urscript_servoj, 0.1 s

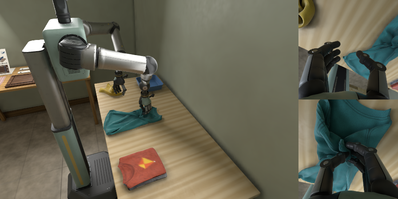R joints 77 7 -123 81 -54 -8 -132, 466 -30 57, 0 0 -100, 47 -88 0, 0, tips 0 -5 143, 23 3 144, 0 12 148, -23 3 145. L joints 84 37 -124 127 -61 -26 -66, 325 177 143, 0 0 -100, 50 -87 0, 41, tips 0 30 145, 23 -28 147, 0 -28 147, -23 -28 147. Torso joints 917. Base. Camera 134 -1022 897, 28 77 -57, 94 -34 0
servoj([1.3437, 0.1140, -2.1510, 1.4068, -0.9418, -0.1373, -2.3117]) # right
rq_move(255) # right
set_thumb([0.000, -0.005, 0.143]) # right
set_index([0.023, 0.003, 0.144]) # right
set_middle([0.000, 0.012, 0.148]) # right
set_ring([-0.023, 0.003, 0.145]) # right
servoj([1.4668, 0.6530, -2.1671, 2.2113, -1.0625, -0.4543, -1.1496]) # left
rq_move(172) # left
set_thumb([0.000, 0.030, 0.145]) # left
set_index([0.023, -0.028, 0.147]) # left
set_middle([0.000, -0.028, 0.147]) # left
set_ring([-0.023, -0.028, 0.147]) # left
set_torso([0.917])
set_base([0.000, 0.000, 0.0000])

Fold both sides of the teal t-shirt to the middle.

servoj([1.3355, 0.1079, -2.1538, 1.3985, -0.9374, -0.1403, -2.3125]) # right
set_thumb([0.000, 0.002, 0.140]) # right
set_index([0.023, 0.002, 0.144]) # right
set_middle([0.000, 0.002, 0.145]) # right
set_ring([-0.023, 0.003, 0.144]) # right
rq_move(171) # left
set_thumb([0.000, 0.031, 0.145]) # left
set_index([0.023, -0.029, 0.147]) # left
set_middle([0.000, -0.029, 0.147]) # left
set_ring([-0.023, -0.029, 0.147]) # left
